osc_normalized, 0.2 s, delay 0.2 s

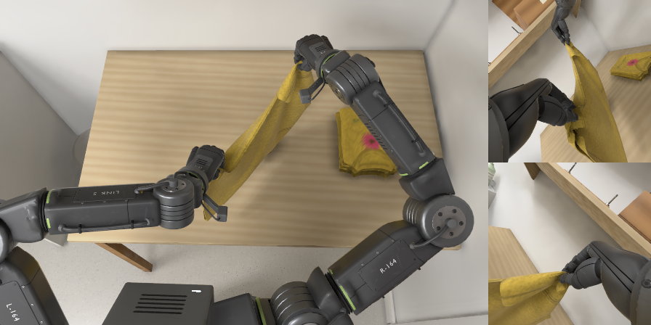R 569 -374 1244, 38 5 -92, 92 12 38, 0, tips 14 32 105, 17 44 106, 4 42 106, -10 38 103, -23 39 92. L 401 -139 1177, 20 -14 -97, -79 55 -25, 0, tips 11 -33 105, 17 -45 106, 6 -45 106, -11 -39 102, -23 -40 91. Base. Camera 57 -132 1952, 40 -7 -91, -26 -96 -4

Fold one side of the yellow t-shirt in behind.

[0.038, 0.005, 0.071, 0.003, -0.016, 0.062, 1.00, 0.000, 0.000, 0.000, 0.000, 0.000, 0.000, 0.000, 0.000, 0.000, 0.000, 0.000, 0.000, 0.000, 0.000, 0.000, -0.076, -0.108, 0.064, -0.004, -0.013, 0.071, 1.00, 0.000, 0.000, 0.000, 0.000, 0.000, 0.000, 0.000, 0.000, 0.000, 0.000, 0.000, 0.000, 0.000, 0.000, 0.000, 0.000, 0.000, 0.000]
